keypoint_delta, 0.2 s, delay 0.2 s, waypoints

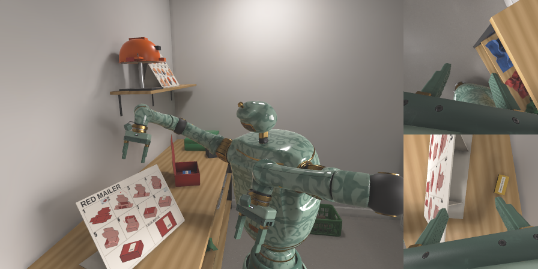R -318 349 1050, -21 93 -30, -97 -16 19, 82. L 123 482 638, -29 94 -20, -58 0 81, 67. Base. Camera 668, -1 23 97, 100 3 0

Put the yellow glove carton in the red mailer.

R425580533475478449487489492 L499500499500500501501500501 B500500500
